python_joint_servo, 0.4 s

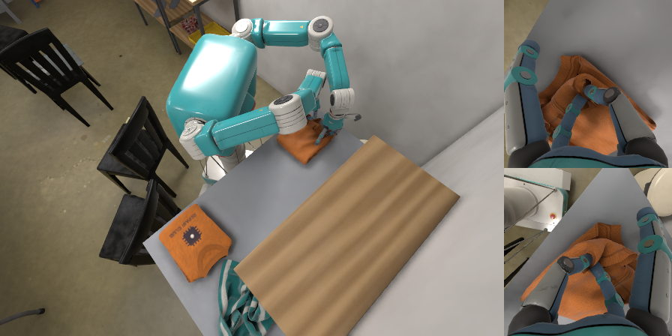R joints 121 13 -101 84 119 -65 117, 389 82 48, 1 -1 -100, 84 -54 1, 0, tips 0 -1 122, 76 0 122, 0 12 121, -76 0 122. L joints 103 26 -87 77 -77 79 37, 497 17 48, 0 -1 -100, 84 -54 1, 1, tips 0 3 123, 75 0 122, 0 -11 122, -76 0 122. Torso joints 323. Base. Camera 392 -617 949, -17 39 -90, 96 27 -7
right.servo_j([2.110, 0.221, -1.763, 1.457, 2.081, -1.127, 2.045])
right.gripper.move(0.000)
right.move_thumb(0.000, -0.001, 0.122)
right.move_index(0.076, 0.000, 0.122)
right.move_middle(0.000, 0.012, 0.121)
right.move_ring(-0.076, 0.000, 0.122)
left.servo_j([1.791, 0.459, -1.525, 1.342, -1.349, 1.378, 0.648])
left.gripper.move(0.001)
left.move_thumb(0.000, 0.003, 0.123)
left.move_index(0.075, 0.000, 0.122)
left.move_middle(0.000, -0.011, 0.122)
left.move_ring(-0.076, 0.000, 0.122)
torso.move(0.323)
base.move(0.000, 0.000, 0.000)

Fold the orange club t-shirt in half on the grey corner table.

right.servo_j([2.115, 0.231, -1.759, 1.467, 2.083, -1.131, 2.047])
right.gripper.move(0.001)
right.move_thumb(0.000, 0.026, 0.098)
right.move_middle(0.000, -0.024, 0.090)
right.move_ring(-0.076, 0.000, 0.121)
left.servo_j([1.799, 0.456, -1.520, 1.341, -1.344, 1.385, 0.651])
left.gripper.move(0.000)
left.move_thumb(0.000, -0.025, 0.098)
left.move_middle(0.000, 0.025, 0.088)
left.move_ring(-0.075, 0.000, 0.122)
